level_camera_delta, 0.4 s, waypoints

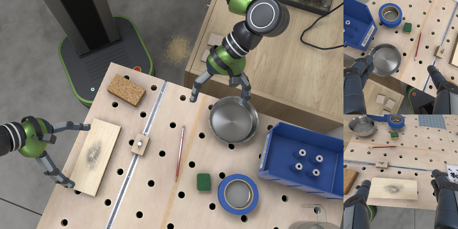R -242 748 93, 61 76 -23, -19 -15 -97, 126, tips 0 -75 146, 12 74 147, -12 74 147. L 119 745 240, -2 88 -48, -100 -4 -2, 117, tips 0 68 146, 12 -66 147, -12 -66 147. Camera 930, -1 97 25, 100 1 0

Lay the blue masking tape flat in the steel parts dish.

R500538501498531492500 L499495418490469498468t500483500i500517500m500517500
